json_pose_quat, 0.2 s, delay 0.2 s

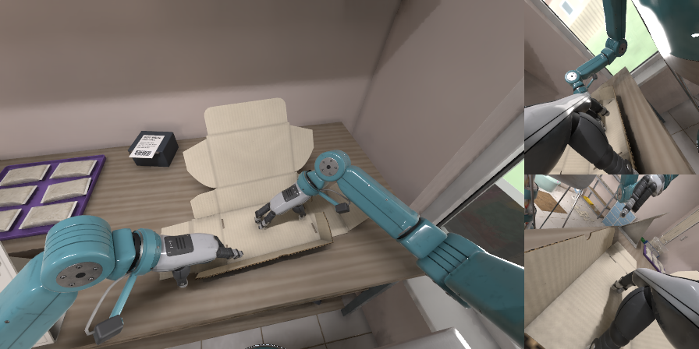R 447 -131 14, 6 3 -100, -3 100 3, 96, tips 15 -14 122, 21 105 124, 4 107 125. L 316 51 115, 4 -14 -99, -24 96 -14, 72, tips 15 12 123, 15 -106 124, 6 -44 74. Base. Head -11 48. Camera 145 -15 556, 66 -13 -74, -20 -98 0
{"right": {"position": [0.447, -0.131, 0.014], "rotation": [0.030, -0.014, 0.999, 0.014], "gripper": 0.096, "thumb": [0.015, -0.014, 0.122], "index": [0.021, 0.105, 0.124], "middle": [0.004, 0.107, 0.125]}, "left": {"position": [0.316, 0.051, 0.115], "rotation": [0.010, -0.122, 0.990, -0.069], "gripper": 0.072, "thumb": [0.015, 0.012, 0.123], "index": [0.015, -0.106, 0.124], "middle": [0.006, -0.044, 0.074]}, "base": [0.000, 0.000, 0.000], "head": [-0.199, 0.834]}

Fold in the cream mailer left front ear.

{"right": {"position": [0.446, -0.132, 0.000], "rotation": [0.023, -0.016, 1.000, 0.009], "gripper": 0.090, "thumb": [0.011, -0.007, 0.123], "index": [0.021, 0.106, 0.125], "middle": [0.004, 0.099, 0.128]}, "left": {"position": [0.293, 0.090, 0.085], "rotation": [0.009, -0.118, 0.991, -0.069], "gripper": 0.055, "thumb": [0.015, 0.002, 0.124], "index": [0.015, -0.093, 0.125], "middle": [0.006, -0.044, 0.075]}, "base": [0.000, 0.000, 0.001], "head": [-0.198, 0.834]}
